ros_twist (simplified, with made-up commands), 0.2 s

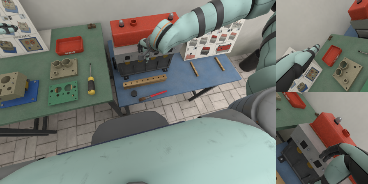R 430 -133 976, 0 -1 -100, 99 17 0, 54, tips 13 6 105, 20 73 105, 5 73 105. L 437 326 1106, -1 0 -100, -98 21 1, 25, tips 46 -87 63, 22 -120 81, 4 -129 86. Base. Head -14 63. Camera 99 -14 1379, 36 -11 -93, -24 -97 2

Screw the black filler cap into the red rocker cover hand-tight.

right_twist: {linear: {x: -0.075, y: 0.081, z: -0.199}, angular: {x: -0.01, y: -0.02, z: 0.91}}
right_gripper: {position: 0.057}
right_thumb: {thumb_x: 0.000, thumb_y: 0.000, thumb_z: 0.000}
right_index: {index_x: 0.000, index_y: 0.000, index_z: 0.000}
right_middle: {middle_x: 0.000, middle_y: 0.000, middle_z: 0.000}
left_twist: {linear: {x: 0.000, y: 0.000, z: 0.000}, angular: {x: 0.00, y: 0.00, z: 0.00}}
left_gripper: {position: 0.024}
left_thumb: {thumb_x: 0.000, thumb_y: 0.000, thumb_z: 0.000}
left_index: {index_x: 0.000, index_y: 0.000, index_z: 0.000}
left_middle: {middle_x: 0.000, middle_y: 0.000, middle_z: 0.000}
cmd_vel: {linear: {x: 0.000, y: 0.000}, angular: {z: 0.00}}
head: {pan: 0.00, tilt: 0.00}
